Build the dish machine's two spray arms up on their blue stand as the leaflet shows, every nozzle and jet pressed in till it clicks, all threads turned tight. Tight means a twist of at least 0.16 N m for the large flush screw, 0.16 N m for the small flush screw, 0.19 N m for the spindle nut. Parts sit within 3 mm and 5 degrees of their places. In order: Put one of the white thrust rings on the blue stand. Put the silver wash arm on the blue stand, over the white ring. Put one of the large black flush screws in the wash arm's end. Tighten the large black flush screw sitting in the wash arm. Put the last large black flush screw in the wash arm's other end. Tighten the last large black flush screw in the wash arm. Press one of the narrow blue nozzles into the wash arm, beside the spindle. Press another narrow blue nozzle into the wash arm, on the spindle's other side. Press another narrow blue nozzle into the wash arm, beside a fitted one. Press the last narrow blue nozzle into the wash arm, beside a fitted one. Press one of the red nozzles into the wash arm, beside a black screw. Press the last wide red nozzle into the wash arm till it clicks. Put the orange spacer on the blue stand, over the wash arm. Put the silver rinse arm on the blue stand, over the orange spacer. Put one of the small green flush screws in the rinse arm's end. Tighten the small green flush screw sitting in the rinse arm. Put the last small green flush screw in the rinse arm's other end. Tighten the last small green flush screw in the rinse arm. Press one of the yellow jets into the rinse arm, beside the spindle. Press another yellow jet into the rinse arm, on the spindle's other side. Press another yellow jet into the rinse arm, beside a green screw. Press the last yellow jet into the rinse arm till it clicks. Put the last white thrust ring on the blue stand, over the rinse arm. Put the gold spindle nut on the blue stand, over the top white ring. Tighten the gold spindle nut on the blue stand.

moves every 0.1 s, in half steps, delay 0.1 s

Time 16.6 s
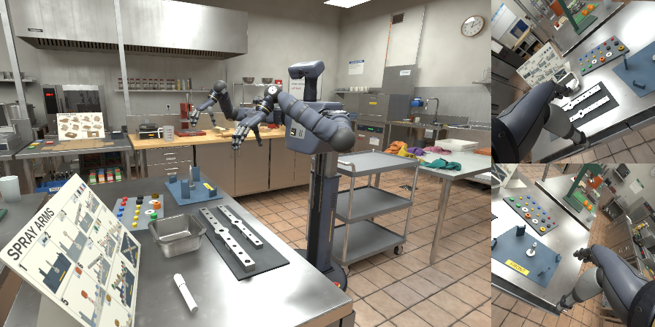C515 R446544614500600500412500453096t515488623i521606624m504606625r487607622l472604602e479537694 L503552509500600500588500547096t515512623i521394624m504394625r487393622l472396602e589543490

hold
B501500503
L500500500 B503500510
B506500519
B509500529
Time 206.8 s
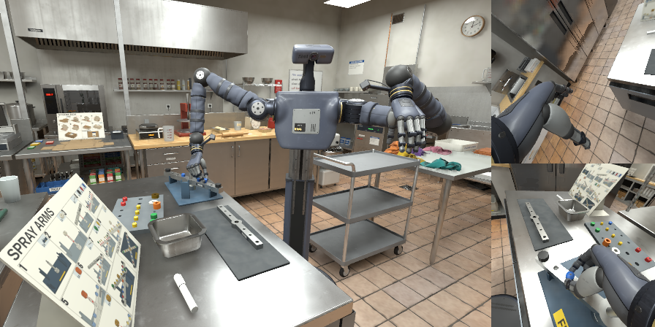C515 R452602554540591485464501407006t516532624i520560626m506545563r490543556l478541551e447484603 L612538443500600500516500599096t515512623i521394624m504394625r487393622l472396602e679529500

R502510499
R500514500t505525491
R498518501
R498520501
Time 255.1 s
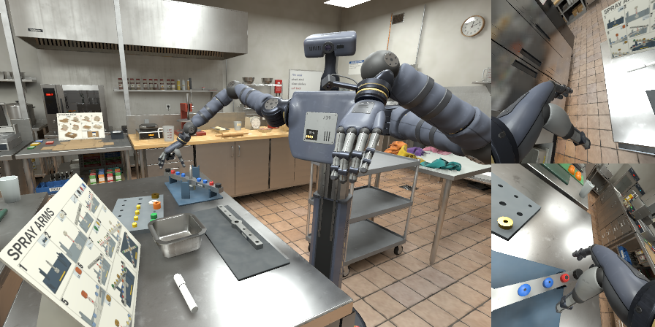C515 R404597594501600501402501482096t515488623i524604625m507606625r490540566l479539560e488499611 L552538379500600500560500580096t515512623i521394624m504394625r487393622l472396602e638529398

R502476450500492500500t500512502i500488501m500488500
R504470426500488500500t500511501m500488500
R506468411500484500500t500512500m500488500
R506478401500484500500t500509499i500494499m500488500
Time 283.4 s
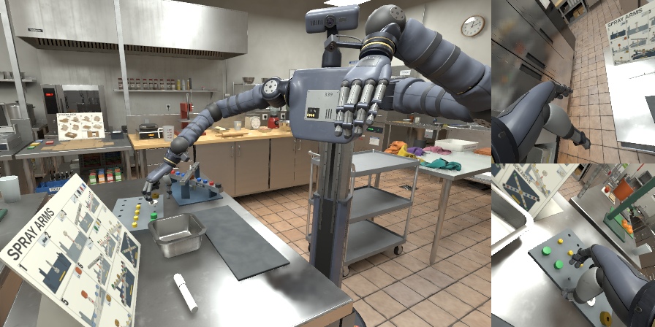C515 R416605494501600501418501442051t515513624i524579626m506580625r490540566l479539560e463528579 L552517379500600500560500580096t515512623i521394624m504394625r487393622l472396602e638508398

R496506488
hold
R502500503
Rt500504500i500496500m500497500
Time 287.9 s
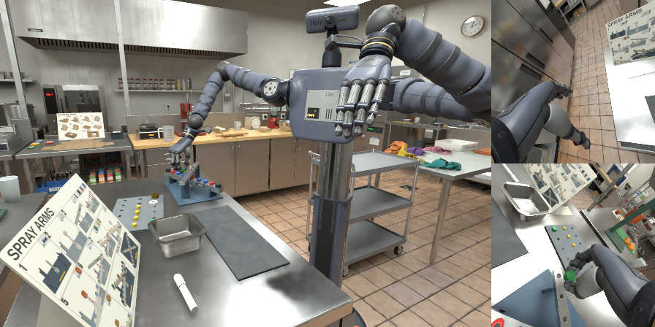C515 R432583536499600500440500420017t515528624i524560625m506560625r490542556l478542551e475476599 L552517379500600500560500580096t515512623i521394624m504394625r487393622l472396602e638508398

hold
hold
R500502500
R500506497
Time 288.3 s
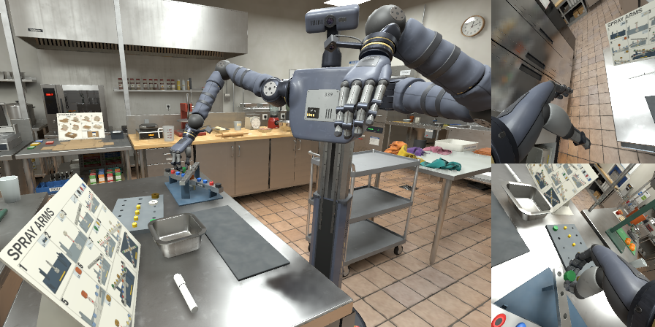C515 R432584536500600500440500420017t515528624i524560625m506560625r490542556l478542551e475476599 L552517379500600500560500580096t515512623i521394624m504394625r487393622l472396602e638508398

R501508494
R500508493
R500508493
R501508494
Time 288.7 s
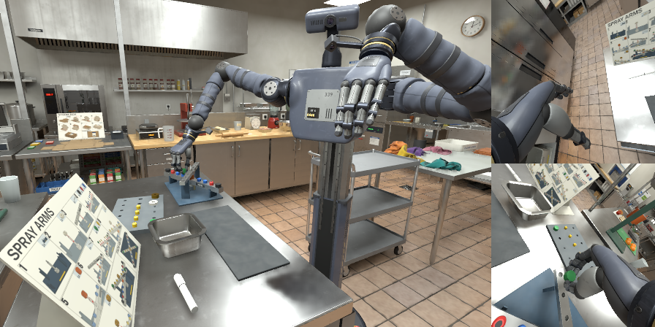C515 R432585535500600500440500420017t515528624i524560625m506560625r490542556l478542551e474478599 L552517379500600500560500580096t515512623i521394624m504394625r487393622l472396602e638508398

R501508494
R501508494
R499508496
R499508496
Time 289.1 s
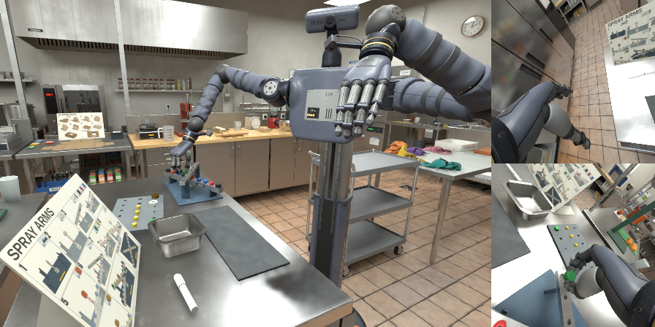C515 R432587534500600500440500420017t515528624i524560625m506560625r490542556l478542551e474481600 L552517379500600500560500580096t515512623i521394624m504394625r487393622l472396602e638508398

R501508494
R501508494
R500510497
R500510500
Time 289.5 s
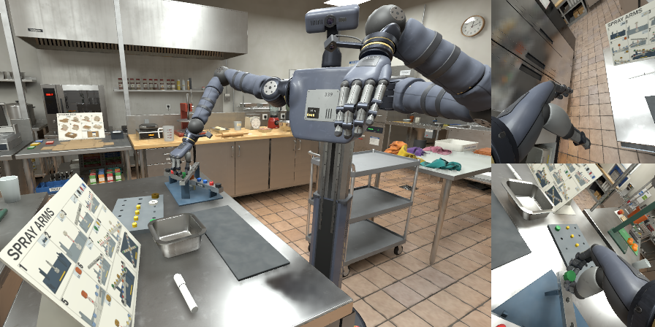C515 R432589533500600500440500420017t515528624i524560625m506560625r490542556l478542551e473484600 L552517379500600500560500580096t515512623i521394624m504394625r487393622l472396602e638508398

R500510500
R500510500
R500510500
R500510500
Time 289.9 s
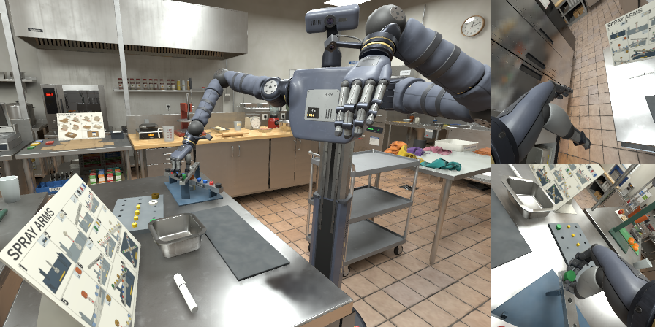C515 R432591533500600500440500420017t515528624i524560626m506560625r490542556l478542551e473486600 L552517379500600500560500580096t515512623i521394624m504394625r487393622l472396602e638508398

R500510500
R500514500
R500500500
hold
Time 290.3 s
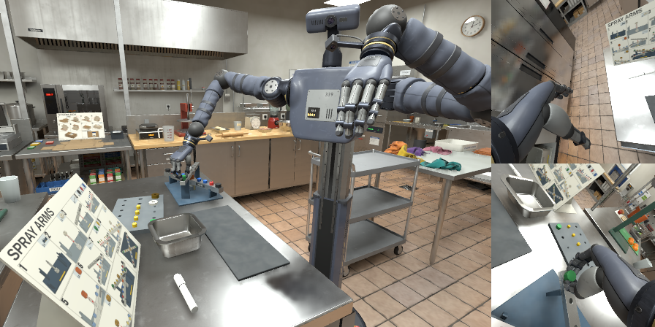C515 R432592533500600500440500420017t515528624i524560625m506560625r490542556l478542551e473486600 L553517379500600500560500580096t515512623i521394624m504394625r487393622l472396602e638508398

hold
hold
hold
hold
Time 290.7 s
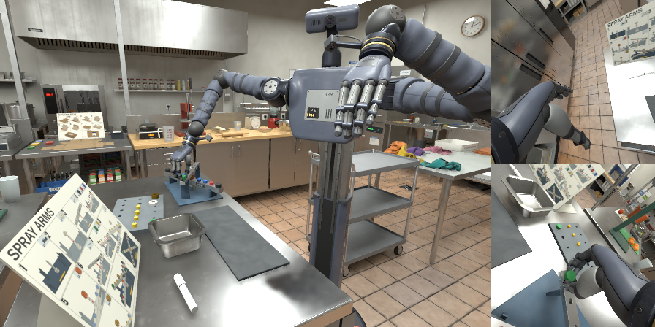C515 R432592532500600500440500420017t515528624i524560625m506560625r490542556l478542551e473486600 L552517379500600500560500580096t515512623i521394624m504394625r487393622l472396602e638508398

R501502502500520497500
R501502502500540497500e511524516
R500502500500548500500
R500502500501556502500
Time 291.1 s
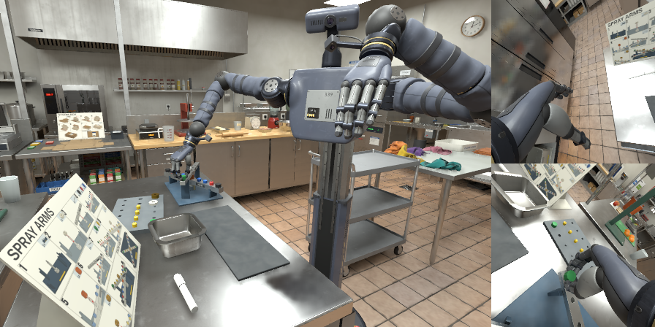C515 R432592533501600500426501433017t514528624i524560625m506560625r490542556l478542551e474490603 L552517379500600500560500580096t515512623i521394624m504394625r487393622l472396602e638508398

R500502500500572500500
R500502500500586500500
R500502500500592500500
R499502498500594500500
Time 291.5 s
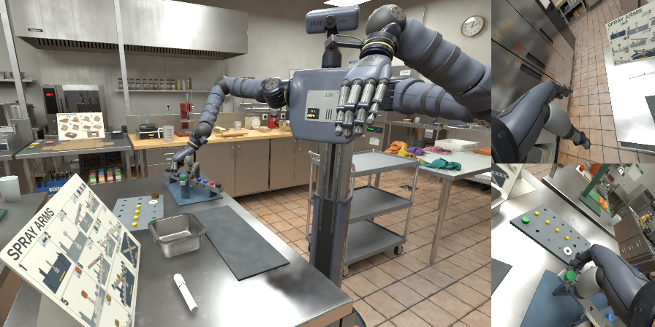C515 R432592533500600500401500483017t514528624i524560625m506560625r490542556l478542551e471497600 L552517379500600500560500580096t515512623i521394624m504394625r487393622l472396602e638508398

R499502498502594499500
R500502500502592499500
R500502500503592500500
R500502500502594499500m500493498r500501500
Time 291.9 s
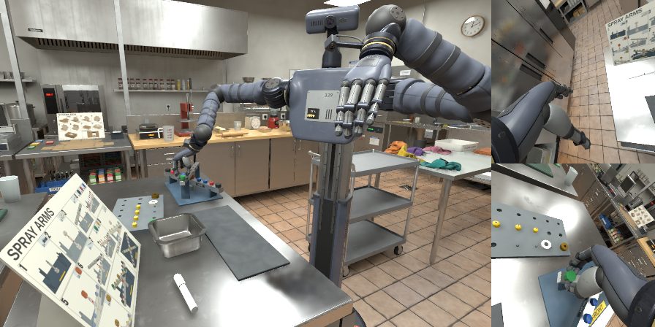C515 R432592533500600500418500558017t514528624i524560625m506560625r490542556l478542551e464508590 L552517379500600500560500580096t515512623i521394624m504394625r487393622l472396602e638508398

R500502500502594499500e472536446
R500502500502594499500
R500502500500594500500
R500502500500582500500
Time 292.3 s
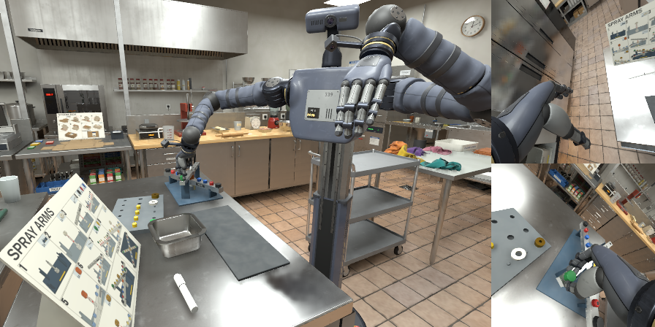C515 R432592533500600500475500597017t514528624i524560625m506560625r490543556l478542551e459515579 L552517379500600500560500580096t515512623i521394624m504394625r487393622l472396602e638508398

R500502500502546499500e491508477
hold
hold
R500502500t504515496
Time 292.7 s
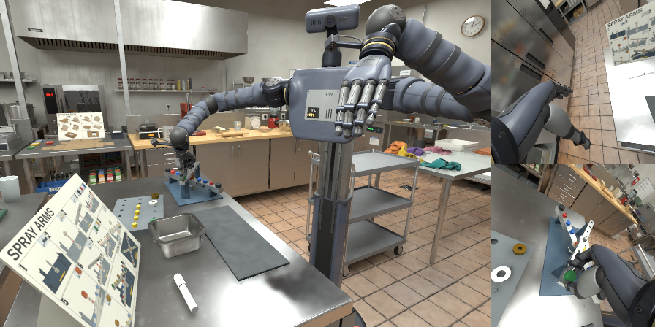C515 R432592533500600501495499600017t513528624i524560625m506560625r490543556l478542551e458516576 L552517379500600500560500580096t515512623i521394624m504394625r487393622l472396602e638508398

R500502500498498501500t502507499i499496499m500497499
R500502500498494501500t499500500i500501500m500501500
R499502498500486500500t499498500i500502500m500502500
R499502498500452500500t499497500i500503500m500503500
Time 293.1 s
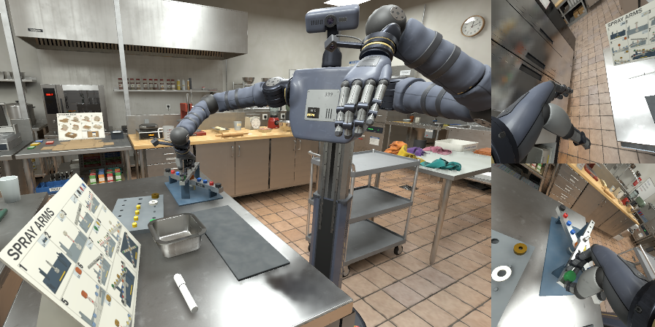C515 R432592533500600500490500599020t514527625i524562626m506562626r490543556l478542551e458516577 L552517379500600500560500580096t515512623i521394624m504394625r487393622l472396602e638508398

R499502498500418500500t500496500i500504500m500504500
R500500500500404500500t501496500i500507500m500508500r500498502l500499501
R501498502500400500500t501499500r500499504l501498505
R501498502500400500500m500504500l500499504
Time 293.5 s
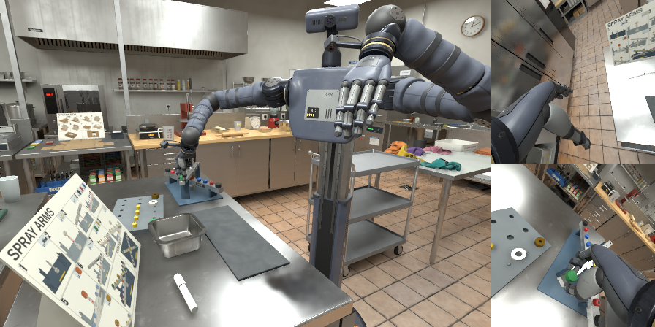C515 R432592533500600500429500571031t514523625i524568626m506569626r490541558l478541552e462510586 L552517379500600500560500580096t515512623i521394624m504394625r487393622l472396602e638508398

R500498500498400501500t501501500r500499506l500499503
R499498498497400500500t501501500m500499500l501498503
R500500500499400498500r500499505l501498503
R500500500498402501500r500500502
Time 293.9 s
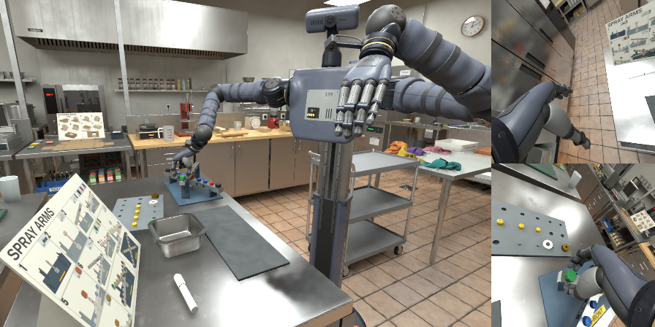C515 R432592533501600500401501512031t515524625i524569626m506570626r490540563l479539556e469499598 L552517379500600500560500580096t515512623i521394624m504394625r487393622l472396602e638508398

R503498500498402501500r500500502l500500502e536458534
R501498502497406500500
R500498503497412500500
R498500501499434498500l500501501
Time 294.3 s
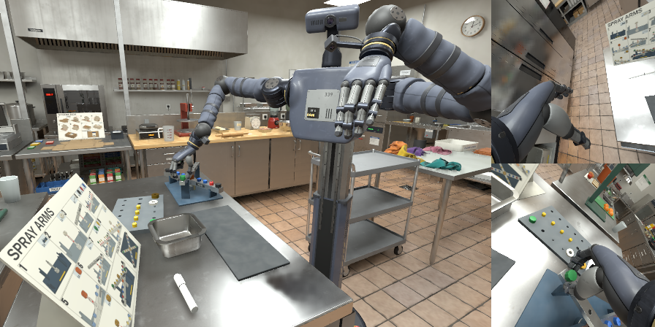C515 R432592533500600501423501436030t515524625i524570626m506569626r490540566l479538559e474491603 L552517379500600500560500580096t515512623i521394624m504394625r487393622l472396602e638508398

R497498500497460500500
R497498500498476501500
R498498501500480500500
R498498501500480500500
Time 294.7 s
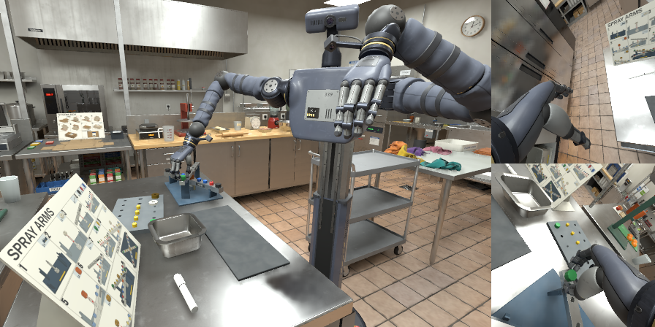C515 R432592533500600500441501419030t515524625i524570626m506569626r490540566l479539559e473486600 L552517379500600500560500580096t515512623i521394624m504394625r487393622l472396602e638508398

R497498502498480501500
R498500501498480501500
R500502500500480500500
R500500497500478500500
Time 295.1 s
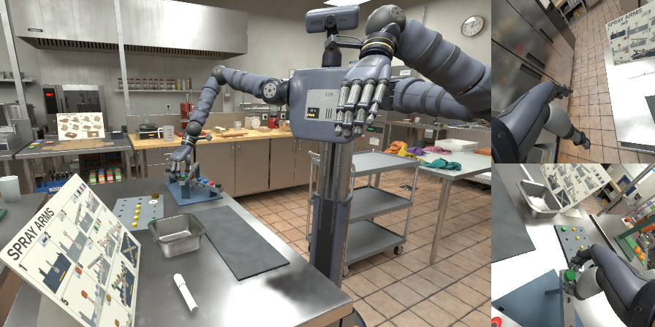C515 R432592533500600500454500411030t515524625i524570626m506569626r490540566l479539559e469480592 L552517379500600500560500580096t515512623i521394624m504394625r487393622l472396602e638508398

R500500497500470500500
R500498500500450500500e470480440
R501500502499430498500
R504502502500416497500
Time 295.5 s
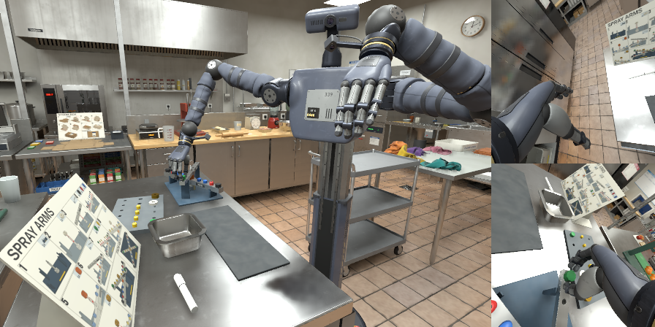C515 R432592532499600500482499402030t515524625i524570626m506569626r490540566l479539559e463476580 L552517379500600500560500580096t515512623i521394624m504394625r487393622l472396602e638508398

R503502500502408499500
R501500502500402500500
R502498503500402500500
R501498502500432500500
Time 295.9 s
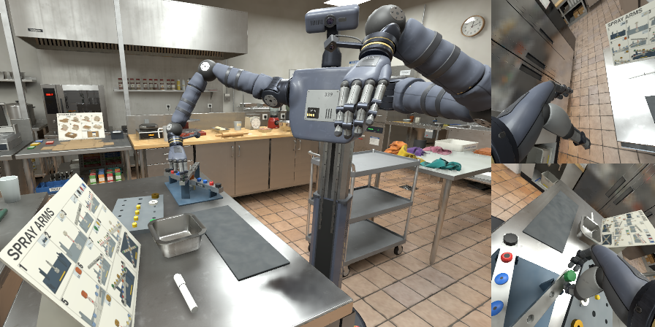C515 R432592533500600500551500414030t515524625i524570626m506569626r490540566l479539559e457480568 L552517379500600500560500580096t515512623i521394624m504394625r487393622l472396602e638508398

R500500500500472497500
hold
hold
hold
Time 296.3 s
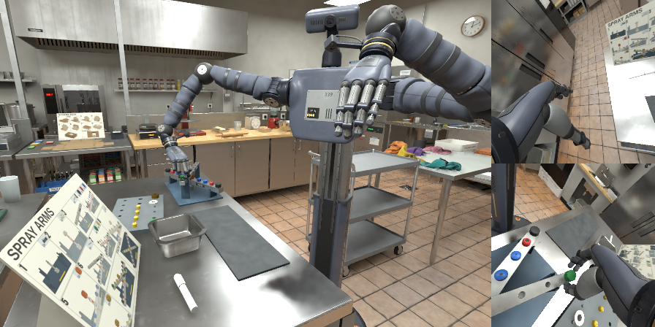C515 R432592533501600500568500427030t515524625i524570626m506569626r490540566l479539559e456482565 L552517379500600500560500580096t515512623i521394624m504394625r487393622l472396602e638508398

hold
R502498499500502500500t500506500i500494500m500494500
R502496496500504500500
Ri500494500m500494500
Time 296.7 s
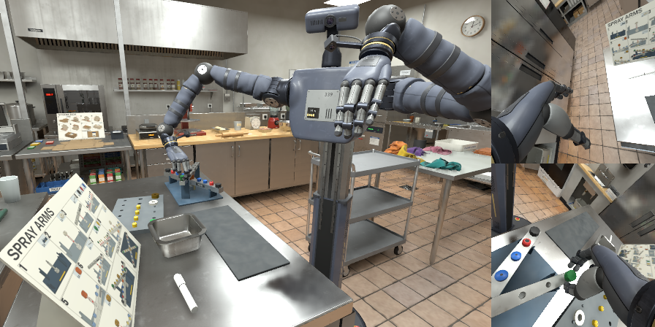C515 R432592532501600500567500426023t515528625i524565626m506565626r490540566l479539559e456481565 L552517379500600500560500580096t515512623i521394624m504394625r487393622l472396602e638508398

R502500499500504500500t500503499i500498499m500499499
R500500500500508500500t501508497i499497498m500498498r500500498l500500498e500498500
R500500500500516500500t501513496i499495498m500496498r500500497l501500497e503492505
R499500498501550502500t502514496i499494498m499495498
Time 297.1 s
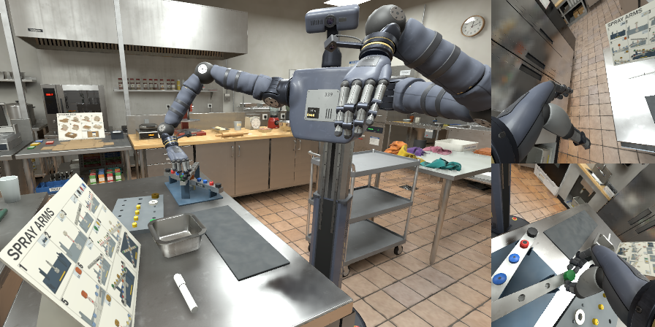C515 R432592532501600500562500421019t515530624i524564625m507563624r490540564l479539558e456480566 L552517379500600500560500580096t515512623i521394624m504394625r487393622l472396602e638508398

R500498497498584501500t502520493i499490497m499492496r500500497l501501497
R502498499498600501500t503521493r500500497
R502498499500600500500t503522493i498490497m500493497l500500498
R500498497500578500500t503521493r500500497l500500498
